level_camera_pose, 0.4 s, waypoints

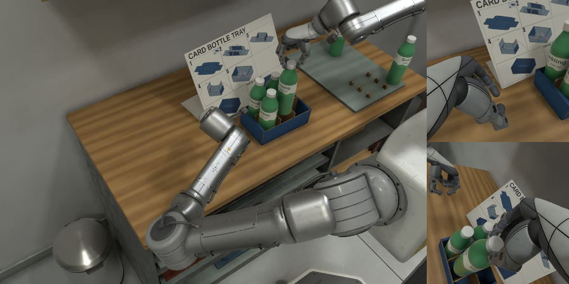R 257 808 1041, 0 100 0, -95 0 31, 23, tips 15 28 134, 26 67 136, 6 67 135, -11 46 61. L 44 974 905, 36 91 23, 53 0 -85, 6, tips 17 -35 122, 18 -67 123, 7 -47 80, -11 -43 71. Base. Camera 1115, 1 75 66, 100 -1 0
R564702510500600500405500531023t500500500i500500500m500500500r500500500 L511744476536591523553500415006t500500500i500500500m500500500r500500500 B500500500

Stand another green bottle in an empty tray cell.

R565711511500600499405500531009t500526492i497485495m500488494 Li500500501m500500499r500500498
